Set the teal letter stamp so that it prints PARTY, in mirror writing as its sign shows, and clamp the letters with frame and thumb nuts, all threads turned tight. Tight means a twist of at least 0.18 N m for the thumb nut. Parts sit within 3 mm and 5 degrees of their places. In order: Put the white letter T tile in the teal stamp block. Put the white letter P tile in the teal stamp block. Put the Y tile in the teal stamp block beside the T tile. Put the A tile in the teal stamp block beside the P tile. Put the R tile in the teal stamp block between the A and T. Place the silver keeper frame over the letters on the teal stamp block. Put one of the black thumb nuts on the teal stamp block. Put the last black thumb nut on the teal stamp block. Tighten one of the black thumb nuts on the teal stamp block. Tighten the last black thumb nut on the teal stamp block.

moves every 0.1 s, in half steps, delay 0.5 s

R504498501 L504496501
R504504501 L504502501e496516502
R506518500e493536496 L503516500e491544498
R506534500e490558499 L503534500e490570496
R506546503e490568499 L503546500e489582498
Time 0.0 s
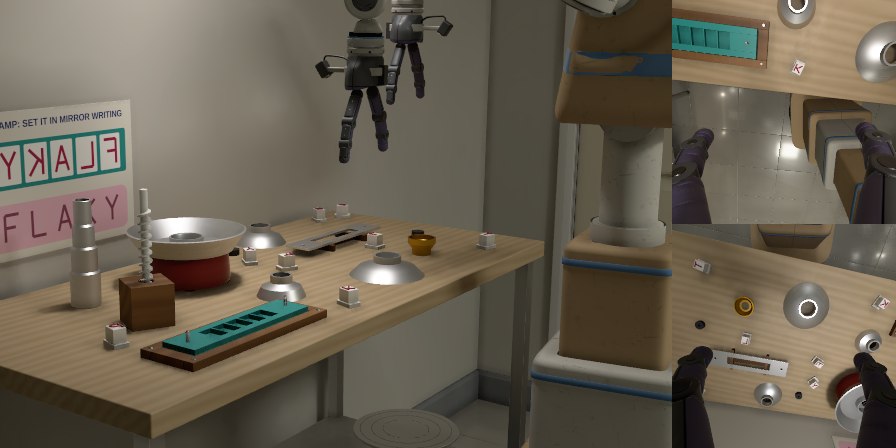C513 R534544736500600500456500410126t500426646i500574647e587463752 L512559656500600500544500590126t500575646i500426647e524468608

R506548503e491566498 L504548501e490580499
R506544503e493560496 L504542501e494570500
R507540501e496552496 L503538500e496562502
R507536501e497548494 L504536501e497552503
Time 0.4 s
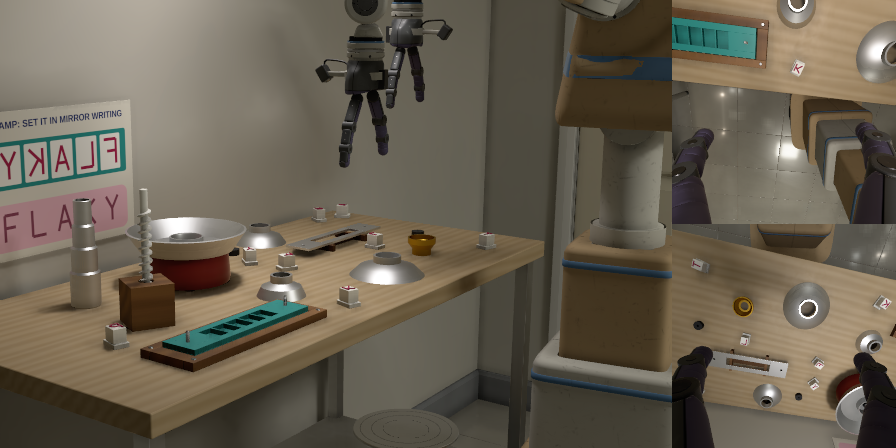C513 R534548735500600500456500410126t500426646i500574647e586469752 L512563656500600500544500590126t500575646i500426647e523476607

R506526500e500538492 L504526501e499540504
Re501518490
hold
hold
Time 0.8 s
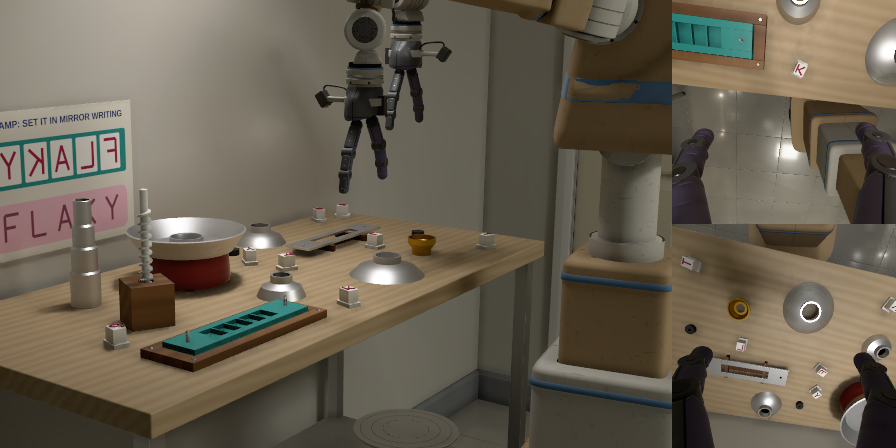C513 R534559736500600500456500410126t500426646i500574647e585481753 L512574656500600500544500590126t500575646i500426647e522491606

hold
hold
R516510512500502500500t500508500i500492500 L502502507500488500500t500492500i500508500e499496513
R532524524500506500500t500512500i500488500e507502555 L502508515500472500500t500488500i500512500e498490520
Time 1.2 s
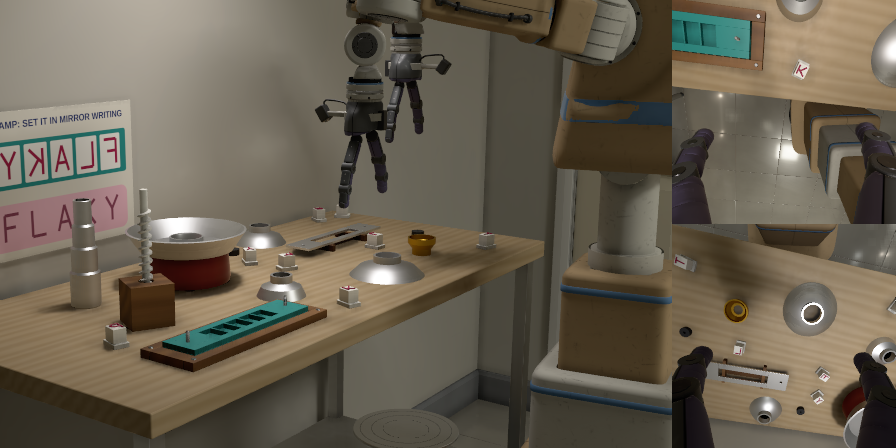C513 R534561736500600500456500410126t500426646i500574647e585486752 L512576656500600500544500590126t500575646i500426647e522496606

R550540540499510501500t500511500i500489500e517500586 L503514527500454500500t500489500i500511500e499484531
R565554553500512500500t500509499i500490499e524508595 L502520534499440501500t500491500i500511500e499480543
R578568563500516500500t500506500i500489500e530526603 L499526540499424501500t500493500i500511500e498484552
R585572567500518500500t500505500i500489500e535540602 L498528544500416500500t500495500i500511500e495504553
R585574567499516499500t500506500i500488500e540546596 L499530545501412501500t500495500i500511500
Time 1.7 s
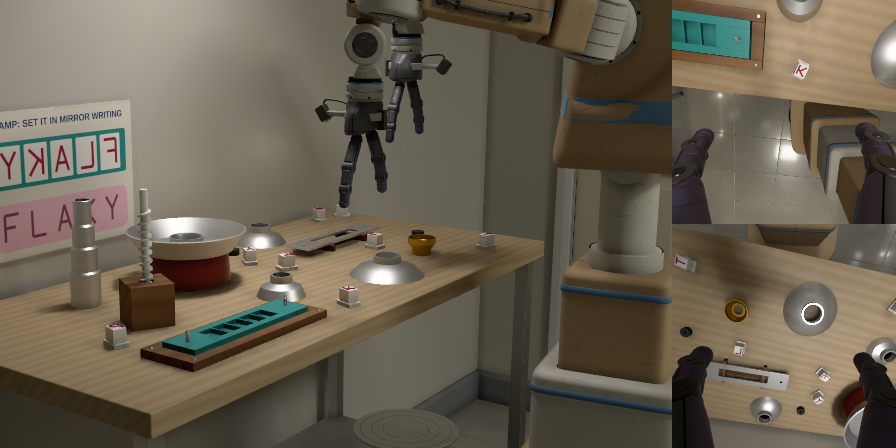C513 R535563737500600500455500411123t500430647i500569647e586486758 L512577657500600500538500592123t500570646i500431647e522494608

R587578568499516499500t500507500i500489500e545550587 L499532545501410501500t500494500i500511500
R587578571500518500500t500507500i500489500 L499530545501410501500t500493500i500511500
R587578571500518500500t500508500i500488500 L501532547500410500500t500492500i500511500e501524558
R581570565500516500500t500508500i500488500 L501530547500412500500t500492500i500512500
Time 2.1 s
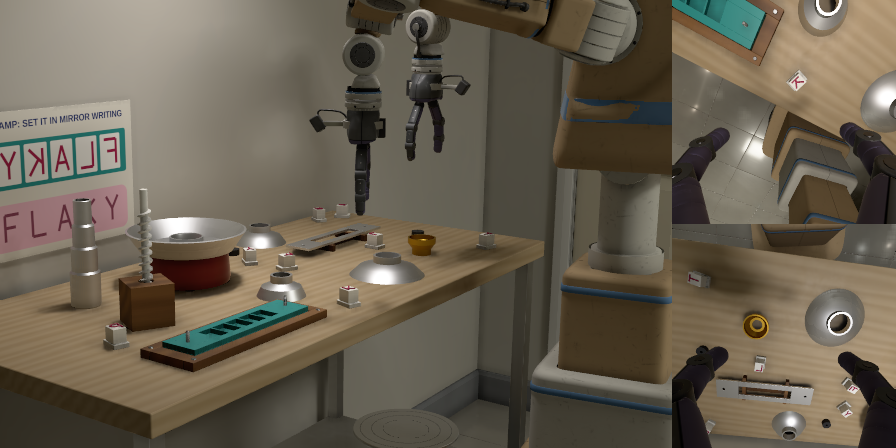C513 R548575748499600500446500416097t500442646i500555647e592490780 L512582664500600499493501600096t500558646i500445647e521492617

R577570561501516499500t500508500i500488500 L498530547500410503500t500492500i500512500
R562564548501514499500t500508500i500495500 L498530544500410503500t500492500i500505500
R543556533500510500500t500508500i500495500 L498532541501412501500t500493500i500506500
R525544517500508500500t500512500i500496500 L497534536501416501500t500489500
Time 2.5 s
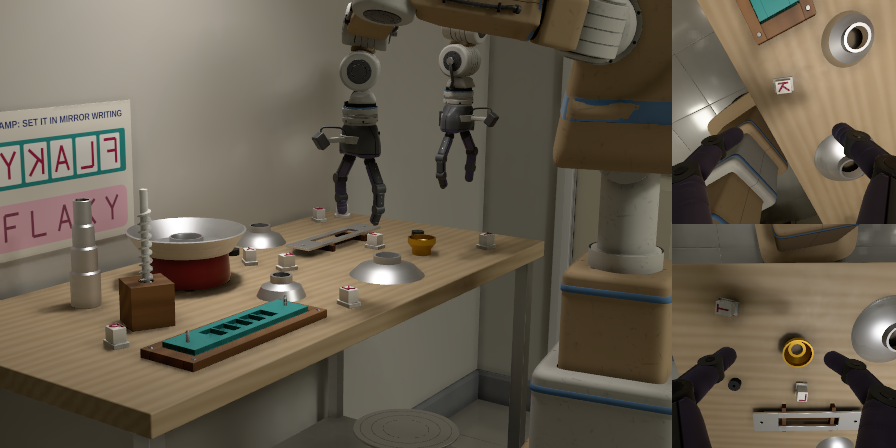C513 R566592763499600500436500423076t500450646i500542647e603500798 L511589674500600500434500575077t500551646i500457647e520498627

R515532508500506500500t500501500i500498500 L500536530500422500500t500498499i500505499e513532542
R504516501t500508498i500485496 L501532520500434500500t500487497i500520494e512520535
Rt500505500i500499500 L501528511501446501500t500497499i500503499e507522522
Rt500510498i500488497 L502520504501462501500t500487498i500514496e505522510
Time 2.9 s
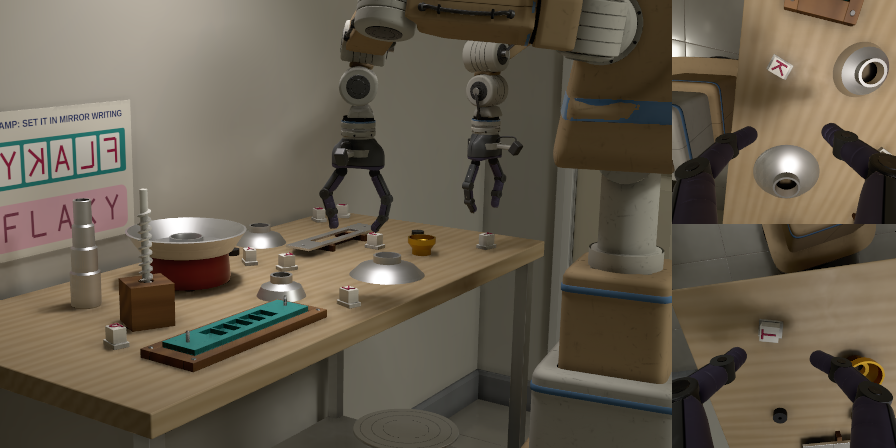C513 R581608775500600500428500431053t500461646i500531647e614510807 L510597685500600499401500512055t500540646i500468647e521506637

Rt500502501i500506502 L501512499501474501500t500500502i500490503e502514507
Ri500505501 L503506497t500501501i500491502
hold
L503498497500500500500
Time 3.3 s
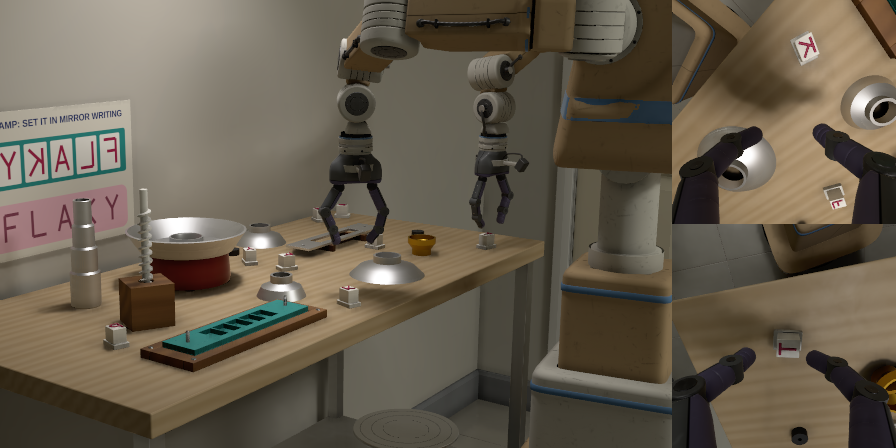C513 R582613777500600500426500433038t500468645i500523645e615513807 L510604690501600499406500467034t500530645i500480644e523511644

hold
hold
hold
R503496497 L501496496
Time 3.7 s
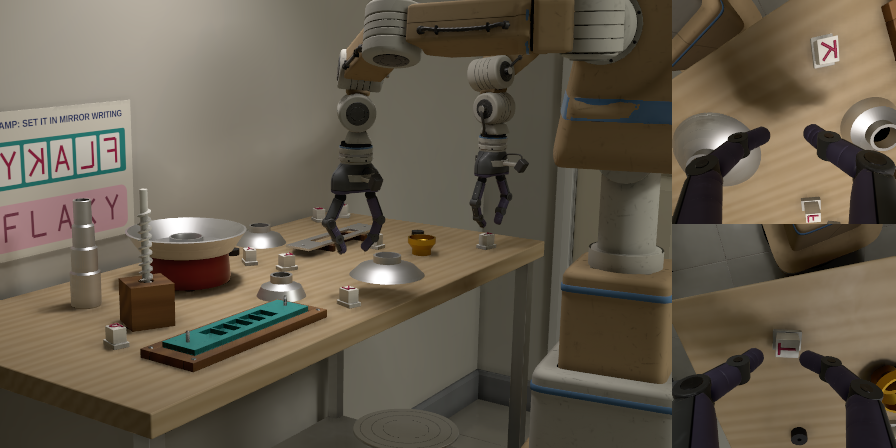C513 R582613777500600500426500433037t500472646i500525647e615513807 L510607690500600500412500453037t500528646i500475646e523513644

R504494496 L503494494
R503494497
L503496497
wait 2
R496508499
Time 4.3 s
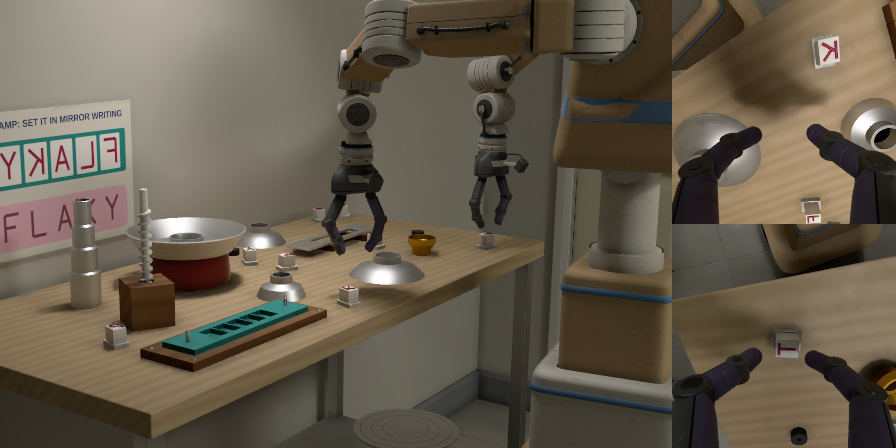C513 R582613776500600500426500433039t500472646i500527647e615513807 L510607690500600500412500453041t500529646i500472646e523513644

R491522498
R493534499
R499538499t500506500i500495500
R501532499e488518489
R503522497t500506500i500495500
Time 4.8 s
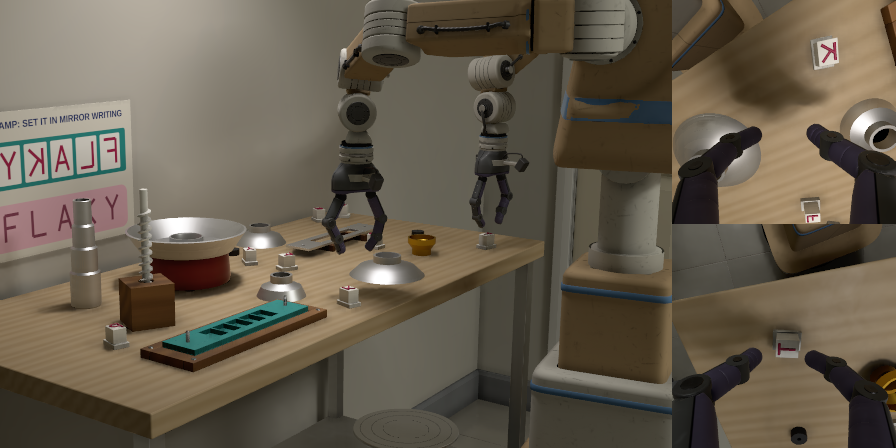C513 R582613776500600500426500433039t500472646i500527647e615513807 L510606690500600500412500453041t500529646i500472646e523513644

R501508499t500506500i500495500
Rt500506500i500495500
Rt500506500i500495500
Rt500502499i500497499
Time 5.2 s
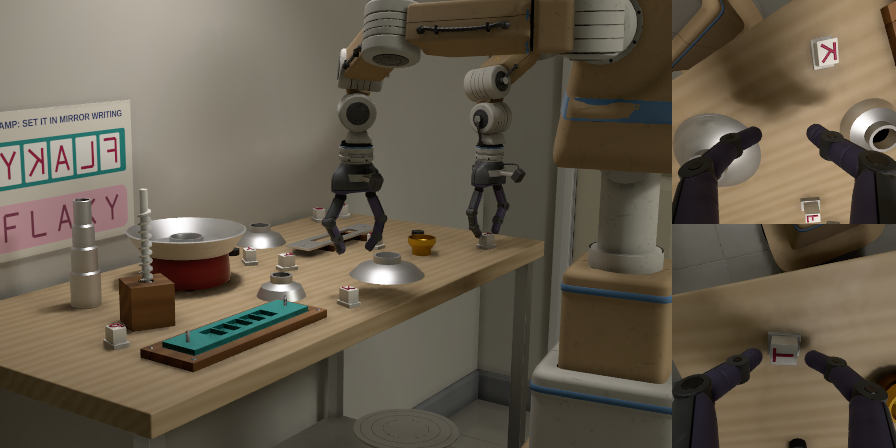C513 R581620776500600500426500433034t500475646i500525647e613518805 L510607690500600500412500453041t500529646i500472646e523513644

Rt500505498i500491497
Rt500509496i500485494
R500494497t500511496i500484494
R500482497500494500500t500511496i500484494
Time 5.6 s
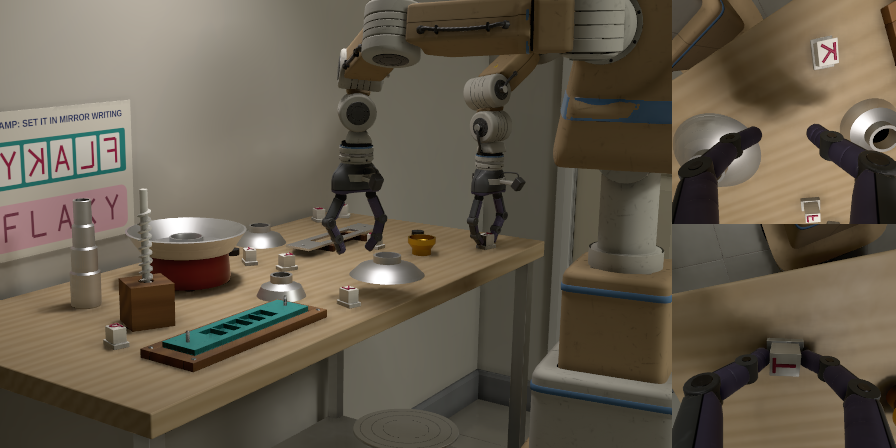C513 R581622776500600500426500433023t500481647i500521647e612518805 L510606690500600500412500453041t500529646i500472646e523513644

R500466494500486500500
R495456485500468500500
R490450469501448499500
R481450453501432499500
R474452439500424500500
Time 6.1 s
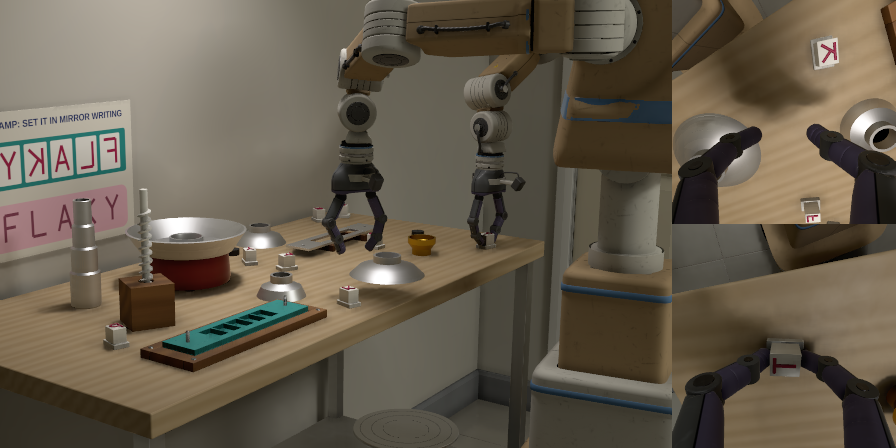C513 R581622776500600500426500432021t500482646i500519646e612517805 L510607690500600500412500453041t500529646i500472646e523513644

R474456436500424500500e451466458
R477462442500434500500e457468458
R482476454500446500500e466478463
R487490464500458500500
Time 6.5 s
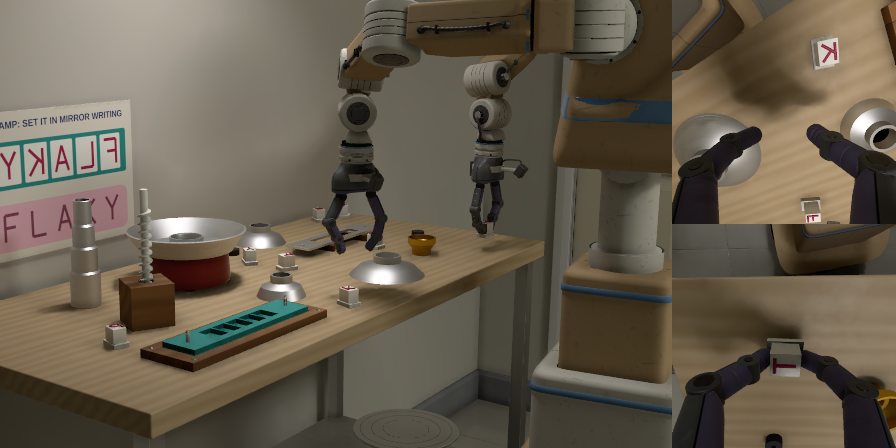C513 R579613773500600500448500415021t500482646i500519646e609511803 L510606690500600500412500453041t500529646i500472646e523513644

R492504479500468500500
R498512490500476500500
hold
R501502499
